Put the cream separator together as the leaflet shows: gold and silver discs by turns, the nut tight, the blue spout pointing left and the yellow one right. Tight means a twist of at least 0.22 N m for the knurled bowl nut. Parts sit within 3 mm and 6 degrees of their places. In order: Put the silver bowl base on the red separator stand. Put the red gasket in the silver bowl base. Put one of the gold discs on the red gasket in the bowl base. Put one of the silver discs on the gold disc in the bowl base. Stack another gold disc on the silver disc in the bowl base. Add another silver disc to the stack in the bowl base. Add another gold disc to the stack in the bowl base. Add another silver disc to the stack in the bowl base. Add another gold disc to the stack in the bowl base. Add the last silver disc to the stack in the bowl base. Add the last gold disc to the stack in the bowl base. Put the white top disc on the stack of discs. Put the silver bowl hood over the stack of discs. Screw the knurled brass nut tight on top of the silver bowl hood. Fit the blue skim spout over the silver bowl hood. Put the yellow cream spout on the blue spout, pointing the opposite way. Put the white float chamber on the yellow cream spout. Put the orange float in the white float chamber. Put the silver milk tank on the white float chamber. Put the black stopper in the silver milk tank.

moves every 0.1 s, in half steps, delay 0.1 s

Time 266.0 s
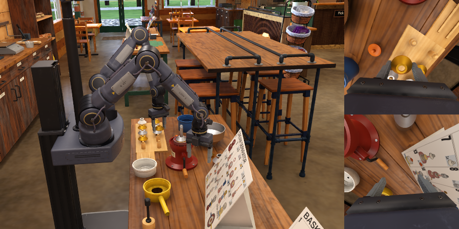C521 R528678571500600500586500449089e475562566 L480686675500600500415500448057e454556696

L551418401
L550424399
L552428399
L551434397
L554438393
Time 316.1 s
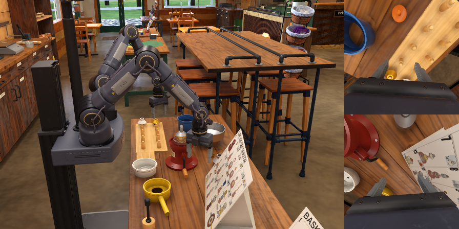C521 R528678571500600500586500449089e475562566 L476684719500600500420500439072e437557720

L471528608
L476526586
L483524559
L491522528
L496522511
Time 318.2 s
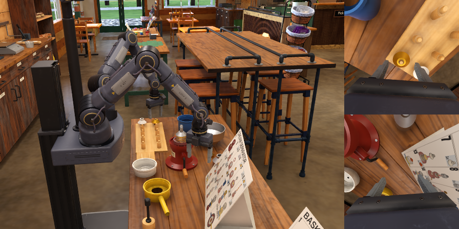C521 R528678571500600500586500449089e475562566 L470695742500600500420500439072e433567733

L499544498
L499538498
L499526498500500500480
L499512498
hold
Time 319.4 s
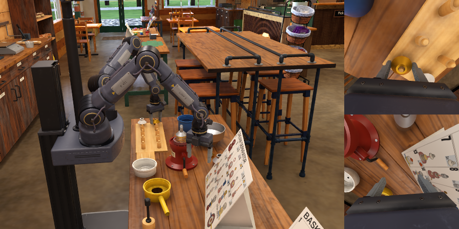C521 R528678571500600500586500449089e475562566 L471704741500600500421500439057e439574735

L499470498
L499448498
L500434491
L507426468
L518426439
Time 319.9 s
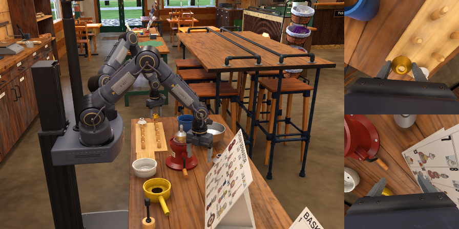C521 R528678571500600500586500449089e475562566 L471693740500600500421500439057e434567733

L527432410
L532438393
L536446379e510466451
L535454380
L537456377
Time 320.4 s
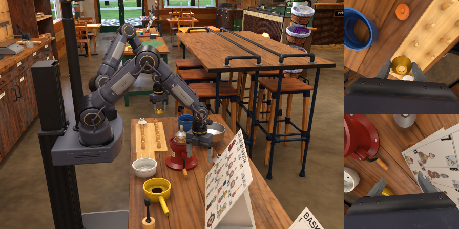C521 R529678571500600500586500449089e475562566 L479678716500600500421500439057e434555720

L537456377
L537460375
L537460375
L536462379
L537462377
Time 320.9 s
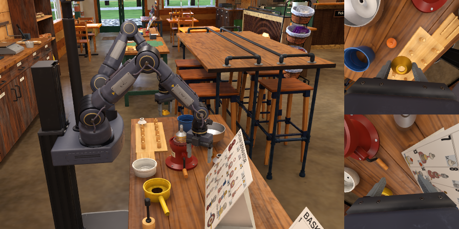C521 R529678571500600500586500449089e475562566 L489667684500600500421500439057e440551708

L536464378
L538464374
L537464375
L537466377
L537466377
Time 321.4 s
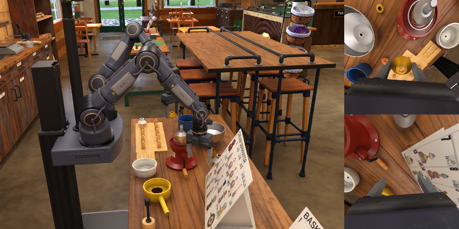C521 R529678571500600500586500449089e475562566 L499658653499600500421500439057e450552694

L538470378
L532474393
L528480408
L520492433
L512504455
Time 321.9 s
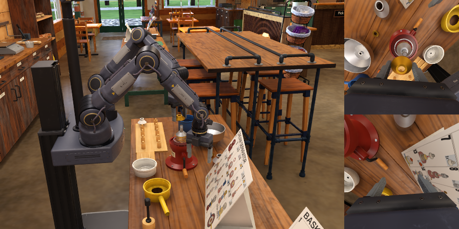C521 R529678571501600500586500449089e475562566 L508652625499600500421499439057e459556676

L505514478
L502518495
hold
L499504503
hold
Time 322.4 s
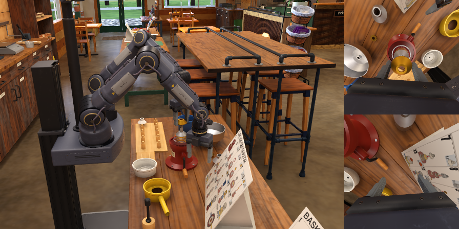C521 R529678571500600500586500449089e475562566 L510655621500600500421500439057e462559672

hold
hold
hold
L496498502
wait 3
L498508501
L500520500
L500538500
L498550501e522524496
L496552502
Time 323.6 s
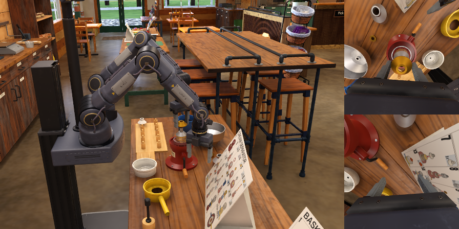C521 R529678571500600500586500449089e475562566 L510659621500600500421500439057e464561671

L498544501
L498534501
L498522501499500498515
hold
L499502503
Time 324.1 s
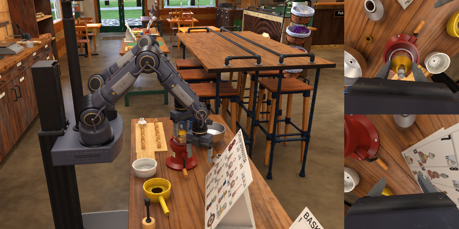C521 R529678571500600500586500449089e475562566 L510669620500600500421500439057e468566669

hold
L498500501
hold
L495498503
L490492511
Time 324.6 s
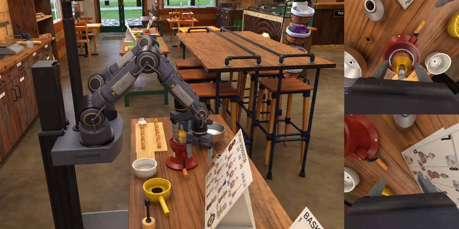C521 R529678571500600500586500449089e475562566 L510670621500600500421500439072e468566669

L482484524
L468474541
L455466560
L444468583
L435476603
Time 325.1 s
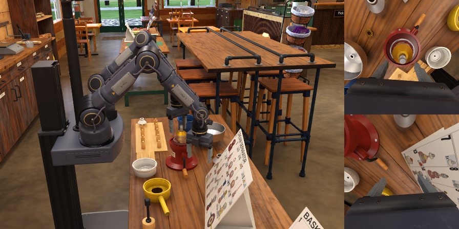C521 R529678571500600500586500449089e475562566 L504666628500600500420500439072e463560676

L432494615
L435508621
L437522620
L440528618
L441530620
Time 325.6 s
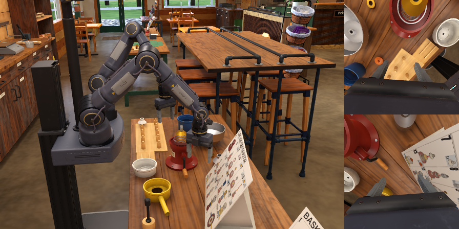C521 R528678571500600500586500449089e475562566 L488665656501600499420500439072e448550694

L441532620
L442532617
L442532617
L443532619
L441532620
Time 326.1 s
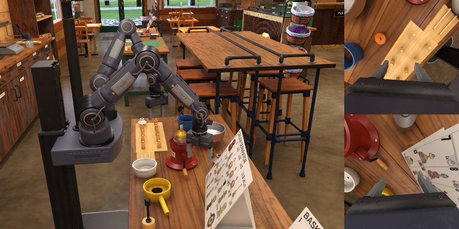C521 R528678571500600500586500449089e475562566 L474673687500600499420500439072e436548707

L441532620
L440532618
L443532619
L443532619
L447530609
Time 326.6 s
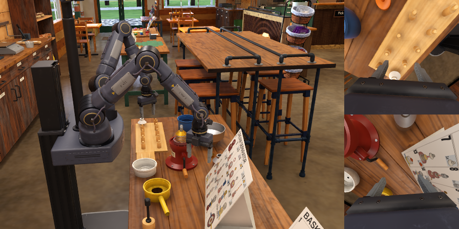C521 R528678571500600500586500449089e475562566 L459682717500600499420500439072e427552720

L453526593
L466522569
L476520549
L488522526
L494522507
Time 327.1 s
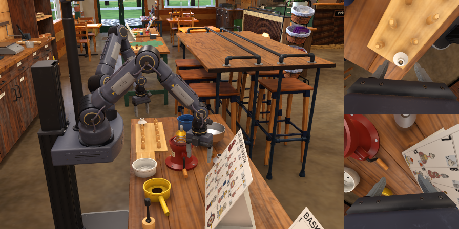C521 R528678571500600500586500449089e475562566 L448689738500600499420500439072e420558730

L499514498
hold
L497498499
hold
hold
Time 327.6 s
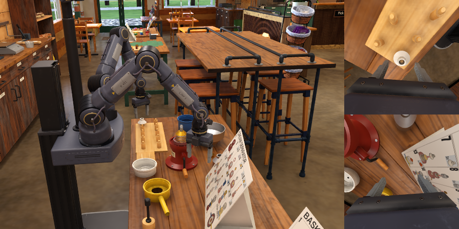C521 R528678571500600500586500449089e475562566 L448692740500600500420500439072e422560732

hold
hold
hold
L500498496
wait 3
L499510498
L499524498
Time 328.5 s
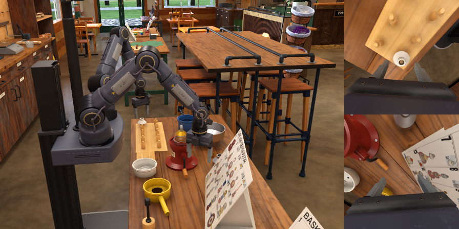C521 R528678571500600500586500449089e475562566 L448692739500600500421500439072e422560732

L499542498
L500552500
L500546500
L497530499502500499480
L497512499
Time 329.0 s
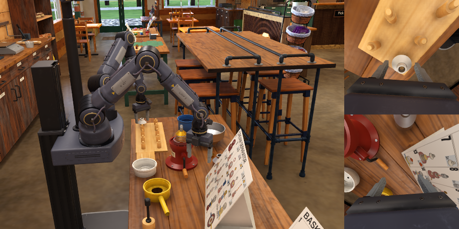C521 R529678571500600500586500449089e475562566 L448702739500600499421500439072e430568735

hold
hold
hold
hold
L499496498
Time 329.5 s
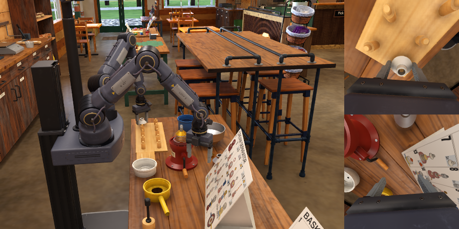C521 R528678571500600500586500449089e475562566 L448704739500600500420500439057e432569735

L499484498500500500493
L499468498500500500504
L498448496
L501434488
L515424466
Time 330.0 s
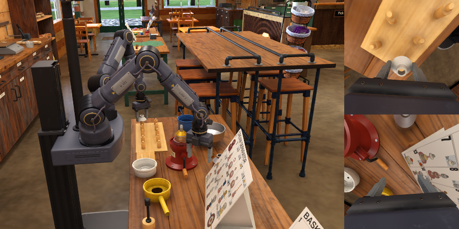C521 R528678571500600500586500449089e475562566 L448697739500600500420500439057e427564734

L530428437e480448452
L546432408
L552442394
L558448383
L558454383
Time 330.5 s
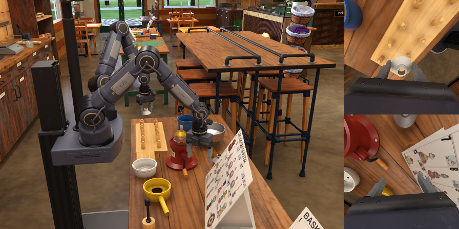C521 R529678571500600500586500449089e475562566 L459680719500600501420501439057e424551721

L559456380
L559458380
L559462380
L559462380
L558462383
